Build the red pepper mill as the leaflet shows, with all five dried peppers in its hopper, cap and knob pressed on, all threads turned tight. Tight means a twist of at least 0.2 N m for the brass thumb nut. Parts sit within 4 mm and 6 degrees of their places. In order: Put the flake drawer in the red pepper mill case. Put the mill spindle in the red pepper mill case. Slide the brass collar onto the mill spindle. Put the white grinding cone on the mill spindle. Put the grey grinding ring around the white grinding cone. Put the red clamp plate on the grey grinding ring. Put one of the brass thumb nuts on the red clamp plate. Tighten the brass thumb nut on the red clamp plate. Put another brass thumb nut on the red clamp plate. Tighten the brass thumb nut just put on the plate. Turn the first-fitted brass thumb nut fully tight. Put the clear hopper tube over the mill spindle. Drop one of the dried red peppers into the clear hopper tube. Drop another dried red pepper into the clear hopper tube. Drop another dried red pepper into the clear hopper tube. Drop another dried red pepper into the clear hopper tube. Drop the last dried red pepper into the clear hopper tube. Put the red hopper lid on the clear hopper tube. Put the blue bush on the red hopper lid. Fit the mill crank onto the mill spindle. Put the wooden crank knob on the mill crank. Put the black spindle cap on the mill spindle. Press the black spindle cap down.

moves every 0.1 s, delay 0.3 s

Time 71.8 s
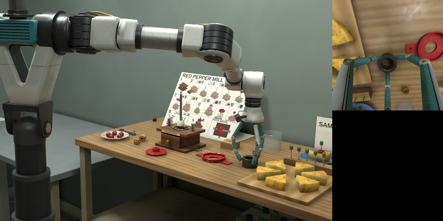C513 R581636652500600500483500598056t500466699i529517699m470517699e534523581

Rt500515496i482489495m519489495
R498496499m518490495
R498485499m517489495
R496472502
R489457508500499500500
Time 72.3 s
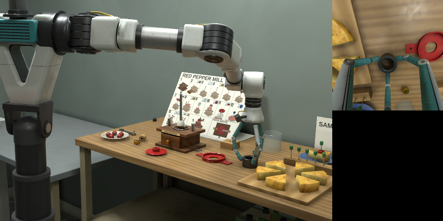C513 R581636652500600500483500598052t500468698i528516699m472517699e534523581

R481447516
R472446526500498500500
R465450533
R460455538500497500500
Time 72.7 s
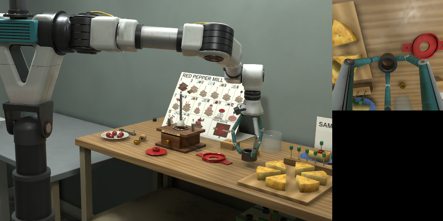C513 R579628653500600500482500598052t500468698i528516699m472517699e534522579

R458458539
R458459540500497500500
R457460539
R457459540500497500500
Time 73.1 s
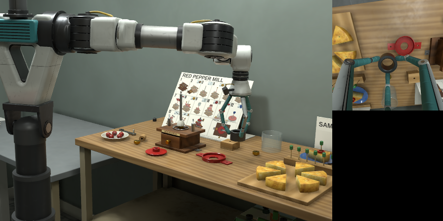C513 R569612664500600500480500598052t500468698i528516699m472517699e534521579

R457459540
R458460540500498501500
R458459540500498501500
R458460540500497500500
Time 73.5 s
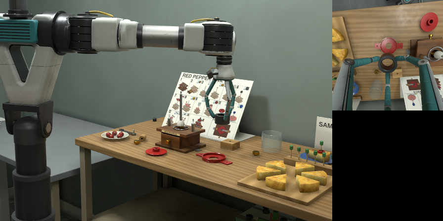C513 R555599678501600500477500597052t500468698i528516699m472517699e535520586

R457459540500497500500
R457459540
R457460539500498500500e494480542
R458460540500498500500e492476543
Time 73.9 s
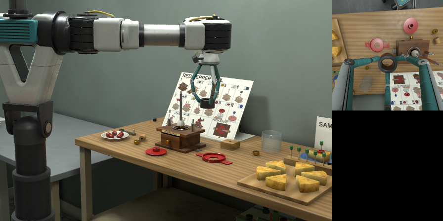C513 R542586691500600500474500597052t500468698i528516699m472517699e535518598

R458463539500497500500
R462483535
R467508529
R478535519500499500500
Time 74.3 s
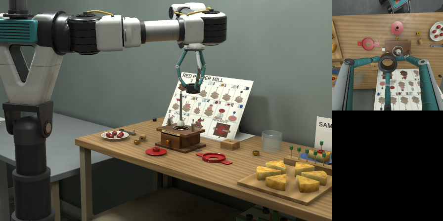C513 R528574705500600500472500596052t500468698i528516699m472517699e534513612

R489553509
R496562502
R498563499
R499555498t500513497i483488495m517488495e501518497
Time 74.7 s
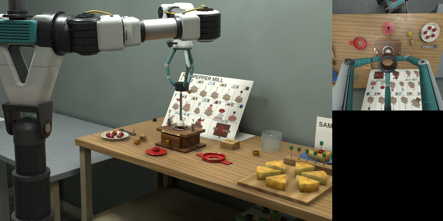C513 R518578715500600499470501595052t500468698i528516699m472517699e531511624

R498545498e500513500
R498530499
R498519499501500500500
R498509499
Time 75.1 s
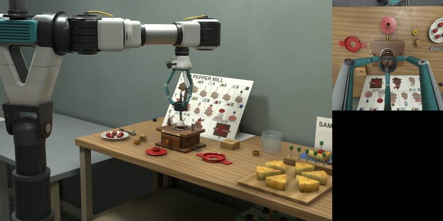C513 R518599715500600499470501595052t500468698i528516699m472516699e531519624

R498504499
hold
hold
hold
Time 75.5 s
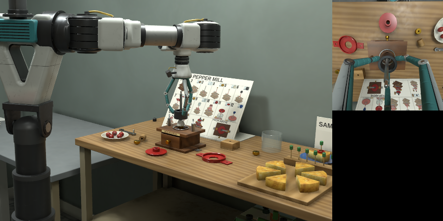C513 R518606715500600500470500595052t500467698i528516699m472516699e531521624

hold
R499507498
R499516498501500500500
R499522498
R499522498
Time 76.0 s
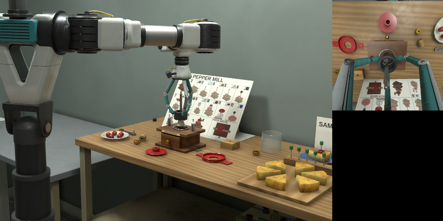C513 R518606715500600500470500595052t500467698i528516699m472516699e531521624

R499518499
R499513499
R498508499
hold
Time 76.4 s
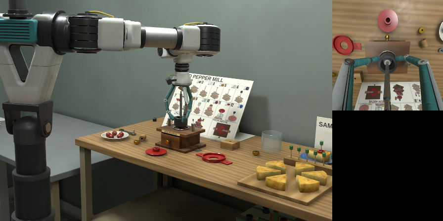C513 R518614715500600501470499595052t500467698i528516699m472516699e531524624

hold
hold
Rt500507499i491495498m509494498
R499498499t500500501i500500501m500500501
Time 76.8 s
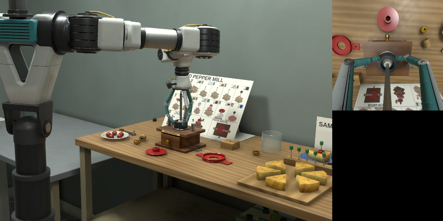C513 R518617715500600501470499595052t500467698i528516699m472516699e531525625

Rt500499500i501500500m499500500
R499495499t500499500i501500500m499501500
R499486499t500498499i502501499m498501499
R499472499t500497500
R498454499t500491500i508505500m493504500
R498440499t500486501i512507501m488507501
R498431499t500483501i516509501m485509501
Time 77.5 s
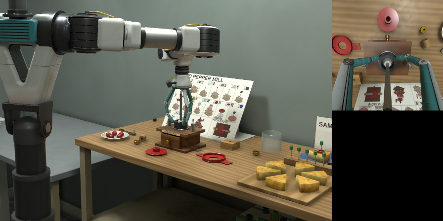C513 R518615715500600501470499595058t500465698i530517699m469518699e531525624

R498429499t500482500i516509500m484509500
R500428497t500484500i515509500m485508500e500474498
R503433494t500490500e500474497
R511462482m495503500
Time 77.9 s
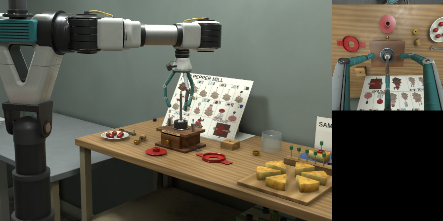C513 R518596715500600501470499595091t500447700i545525700m456526700e531520623

R520497468499501500500
R526526460499502500500
R528541458
R527548459500502500500
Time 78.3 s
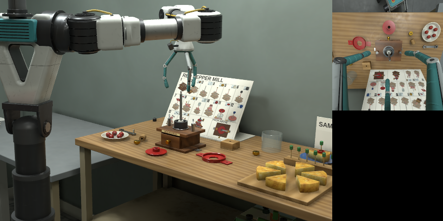C513 R520578712500600501470499595118t500435700i557533700m444532700e532513621

R527550459500502500500
R527551459500502500500
R526550459500502500500
R527550459500502499500
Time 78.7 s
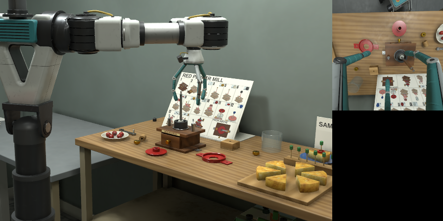C513 R530591698500600501472499596118t500435700i557533700m443533700e535517607

R526550459500502499500
R526551460
R525550462500502500500
R520547469
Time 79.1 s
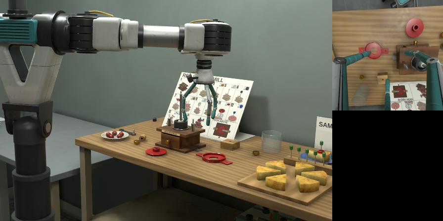C513 R539608685500600500474499597118t500435700i557533700m443533700e535521595

R514541478
R506531488
R502521494500500499500
R499511498
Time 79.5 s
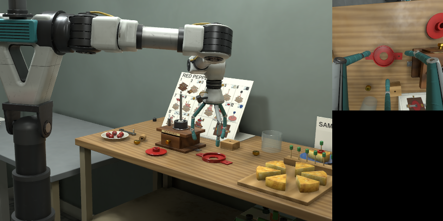C513 R547625673499600500476500597118t500435700i557533700m443533700e535523587

R498505499
R498502499
hold
hold
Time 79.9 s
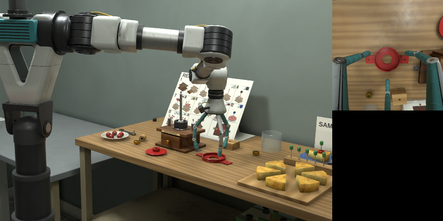C513 R549633671500600500476500597118t500435700i557533700m443533700e535524587

hold
R499505499t500503500i498499500m502499500
R500511498i497498500m503498500
R500515498t500508500i489494500m511494500
R500514498t500501500i499500500m501500500
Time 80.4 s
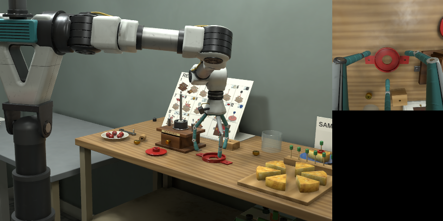C513 R549633671500600500476500597118t500435700i557533700m443533700e535525587

R499511499i501500500m499501500
R498507500t500498500m496502500
Ri501500500
hold
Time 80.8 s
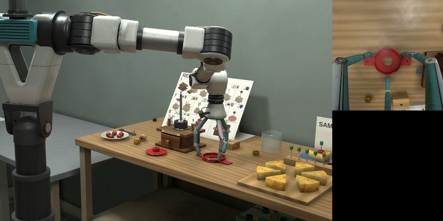C513 R549638671500600500476500597103t500441700i550529700m451529700e535526588

hold
R499499499
hold
hold
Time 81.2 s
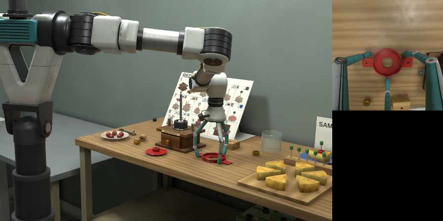C513 R549640671500600500476500597110t500439700i553530700m447531700e535526589

Rt500505500i495498500m505497500
Rt500511500i490495500m509495500
Rt500512500i490494500m510494500
Rt500502500i498499500m502499500
Rt500507499i491494499m510494499
Rt500515498i481489497m520489497
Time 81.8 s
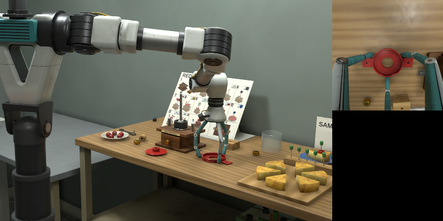C513 R549640671500600500476500597095t500447700i547527700m453527700e535526589

Rt500521497i474485496m526485496
hold
R498491499
R497479499m525484496
R494464501
R488450503
R480441505
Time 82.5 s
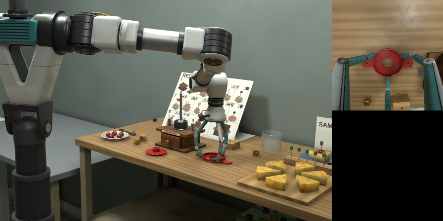C513 R549639671500600500476500597087t500450699i543526699m457526699e535526589

R471439507
R464441511499499500500
R460444514499498500500
R459446519
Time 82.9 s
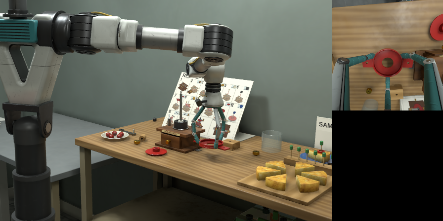C513 R545624672500600501476499597087t500450699i543526699m457526699e535523585

R461446523
R464446526500498500500
R467446529
R471445532
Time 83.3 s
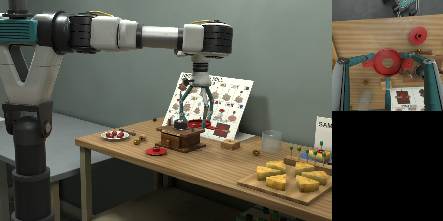C513 R533606678500600500475500597087t500450699i543526699m457526699e535521585

R476445535500498501500
R480445538
R484446541500498500500
R489450544
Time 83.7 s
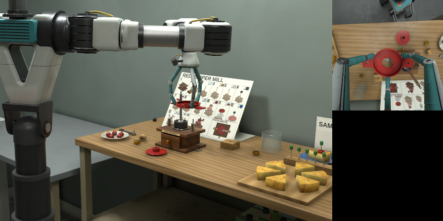C513 R523588688501600500473500596087t500450699i543526699m457526699e535520595

R493456549500498500500e489468550
R497476547
R499507538i476484496
R500537525
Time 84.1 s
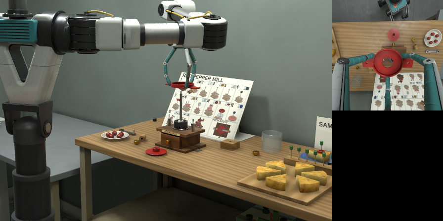C513 R518571702500600500471500596087t500450699i543526699m457526699e534517611

R500556512
R500563504
R499565499e502520498
R498560498
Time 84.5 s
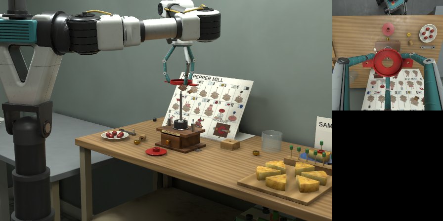C513 R518575714500600499470500595087t500450699i543526699m457526699e531511623

R498550498
R498537499
R498524499
R498513499
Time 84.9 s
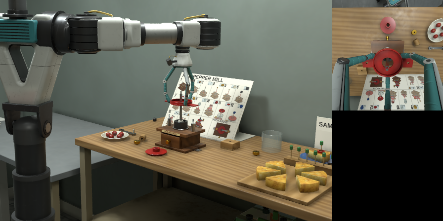C513 R518596715500600500470500595087t500450699i543525699m457526699e531518624

R498506499
R499502499
hold
hold
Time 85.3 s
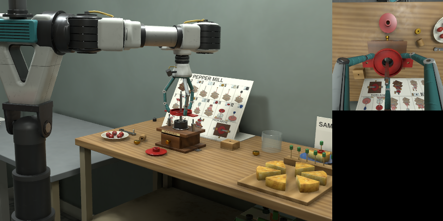C513 R518605715500600500470500595087t500450699i543525699m457526699e531522624

hold
R498501498500499500500
R498504498
R498507498
R499507499500499500500
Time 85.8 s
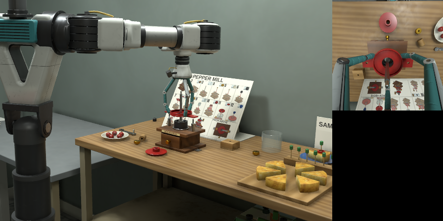C513 R518606715500600500470500595087t500450699i543525699m457526699e531522624

R499505499
hold
hold
R498498499
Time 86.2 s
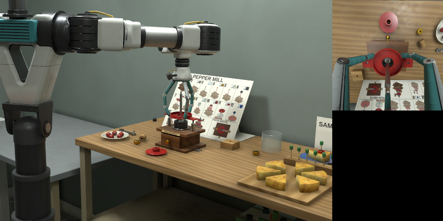C513 R518608715500600500469500595087t500450699i543525699m457526699e531523624

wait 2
R498501499
R498505499
R499508499
R499508499
hold
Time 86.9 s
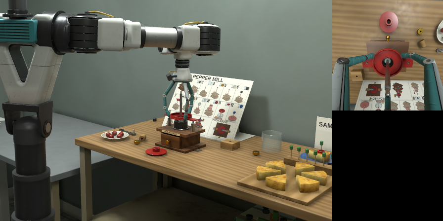C513 R518609715499600500469500595087t500450699i543525699m457526699e531523624

hold
hold
hold
Rt500509500i487492499m512492499
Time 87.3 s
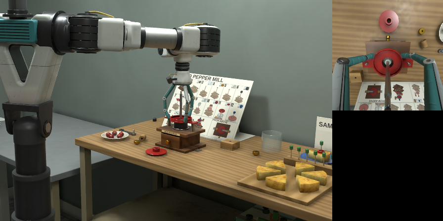C513 R518612714499600500469500595087t500450699i543525699m457526699e531525624

Rt500501500i500500501m500500501
Rt500499500i501500500m499500500
R498495499t500499500i501501500m499501500
R498485499t500498500i501501500m499501500
R499471500t500497500i502501500m498501500
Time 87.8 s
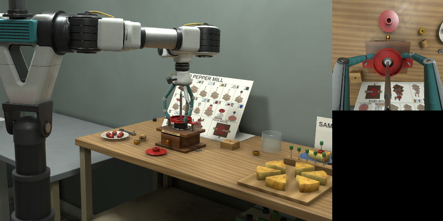C513 R518612715500600500469500595090t500449699i545526700m455526700e531525624

R499454499t500492500i506503500m494503500e502484497
R499440499t500494500e502478498
R498431499
R499431497i501500500m499500500
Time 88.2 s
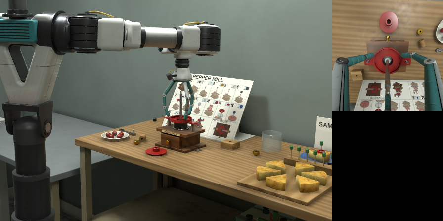C513 R518607715500600500469500595095t500446699i546527700m454527700e531524624

R508451486499497500500
R519476474499495499500
R531503463500492500500
R538520458500491500500
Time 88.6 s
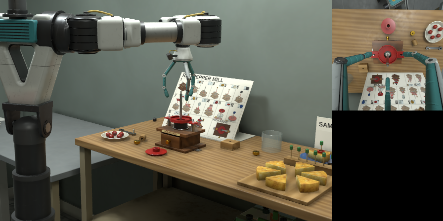C513 R518586714500600501469499595105t500441699i551530700m449530700e531516623

R543531458500490500500
R545535460500489500500
R548537464500489499500
R550537467500489499500
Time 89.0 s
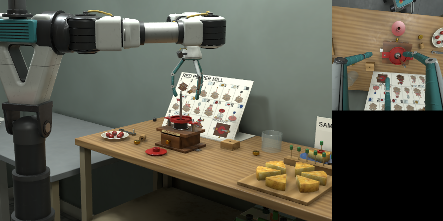C513 R529586703500600500460500592105t500441699i551529700m449529700e534516612

R551537471500489499500
R553537476500489499500
R555537480500489500500e500506497
R557537484500489499500e500505507
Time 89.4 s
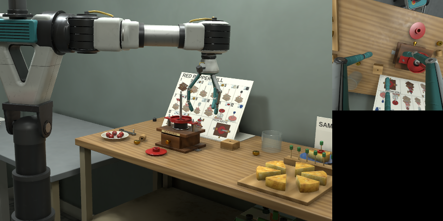C513 R545599691500600500449500586105t500441699i551529700m449529700e535520600

R558536489500489499500
R559536493500489499500
R560535497500489499500
R558534500500490499500
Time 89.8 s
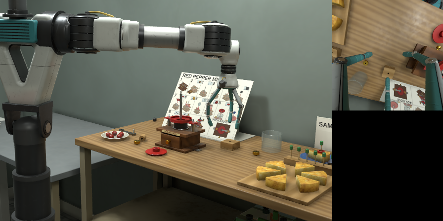C513 R564612685499600500438500579105t500441699i551529700m449529700e535522598

R550531502501491499500
R539527503501493499500
R524520502
R512514500500498498500
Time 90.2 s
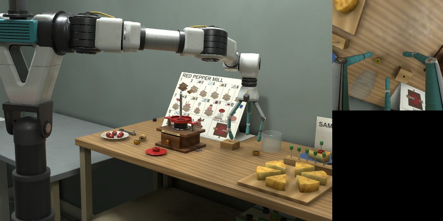C513 R584624684499600499429500571105t500441699i551529700m449529700e534526608

R503508499
R500504499
hold
R497500499
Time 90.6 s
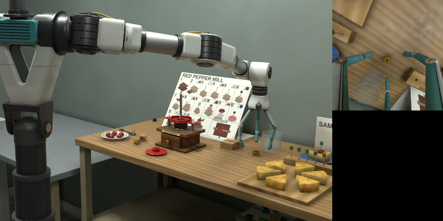C513 R593632685499600500426500567105t500441699i551529700m449529700e531531620

hold
R497498498
hold
hold
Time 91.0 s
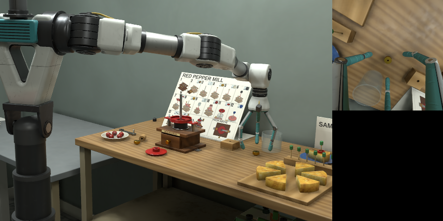C513 R594633686500600500426500567105t500441699i551529700m449529700e531532621

hold
hold
R497497498
R496497498
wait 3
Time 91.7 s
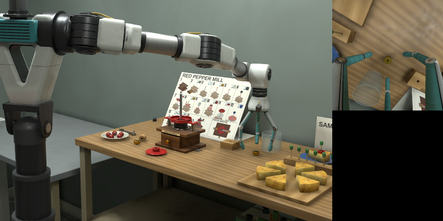C513 R593633685500600500426500567105t500441699i551529700m449529700e531532621

Rt500504501i498499500m502499500
Rt500509501i493496500m507496500
Rt500513500i490494500m510494500
Rt500511500i490494500m510494500
Rt500512500i490494500m510494500
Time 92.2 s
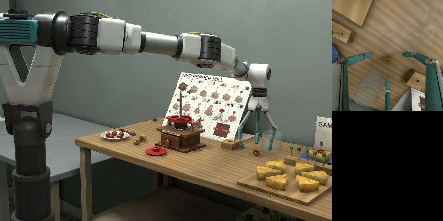C513 R593633685500600500426500567104t500442699i551529700m449529700e531532620

Rt500512500i490494500m510494500
Rt500512500i489494500m511494500
Rt500511500i489494500m511494500
Rt500505500i495498500m505498500
